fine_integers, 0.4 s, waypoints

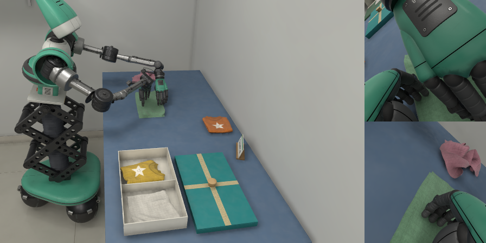R 524 -30 19, 1 -1 -100, -2 100 -1, 58, tips 15 10 125, 21 83 125, 4 83 125, -13 84 121, -27 86 109. L 627 -26 18, 0 -1 -100, -3 100 -1, 58, tips 15 -10 124, 21 -83 126, 4 -83 125, -13 -84 122, -27 -86 109. Base. Camera 356 -1834 990, 20 83 -52, 98 -19 7
52437,-2998,1855,-265,31363,-128,5820,1518,999,12457,2108,8311,12521,373,8327,12538,-1280,8376,12146,-2723,8573,10929,62655,-2569,1849,419,-31402,145,5823,1513,-1002,12416,2076,-8301,12560,363,-8349,12497,-1251,-8409,12175,-2741,-8559,10937,0,0,0

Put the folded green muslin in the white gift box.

52437,-2998,1055,-122,31386,-149,5806,1523,997,12458,2103,8296,12514,379,8308,12534,-1277,8394,12148,-2799,8584,10917,62655,-2569,1049,575,-31316,77,5819,1525,-970,12409,2072,-8354,12558,364,-8365,12499,-1248,-8427,12176,-2731,-8558,10938,-7,19,0
